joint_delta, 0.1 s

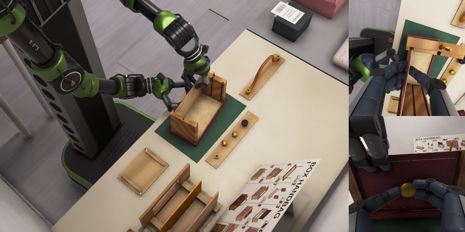R joints -75 5 36 -136 -57 -119, 372 103 854, 100 -1 1, -1 -100 4, 20, tips 0 -18 128, 12 19 130, -12 18 130. L joints -18 -22 115 -14 -57 -155, 372 146 903, -3 -3 -100, 100 5 -3, 0, tips 0 9 145, 12 -5 145, -12 -7 145. Torso joints 766. Base. Camera 771 -533 2039, -30 41 -86, 84 53 -4

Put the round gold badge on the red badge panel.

R502501499497500502501t500499500i500501500m500501500 L501500500501500499500t500501500i500499500m500499500 B500500500
